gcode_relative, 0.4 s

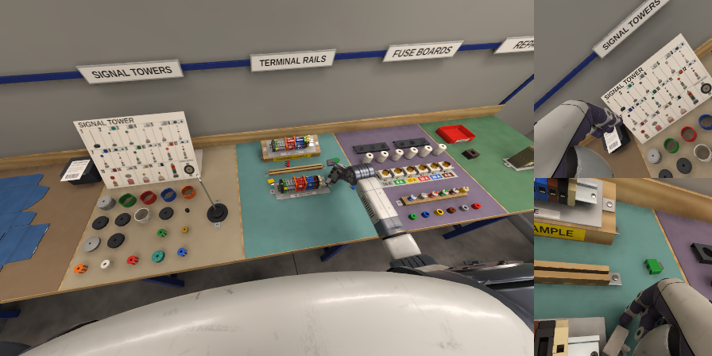R 552 -372 17, 6 26 -96, 88 -47 -7, 29, tips 15 17 124, 15 77 125, 6 44 74, -10 40 66, -21 39 59. L 378 506 522, 0 0 -100, -100 0 0, 96, tips 15 12 123, 21 -106 124, 4 -106 125, -13 -107 122, -28 -104 102. Base. Head -9 54. Camera 122 -11 703, 58 -9 -81, -15 -99 0

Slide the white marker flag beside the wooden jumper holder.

T1 G91 G1 X0.0 Y0.0 Z0.0 A0.0 B0.0 C0.0 S18.4
T1 M100 (thumb) 0.0 6.5 0.2
T1 M100 (index) 0.2 -7.4 0.1
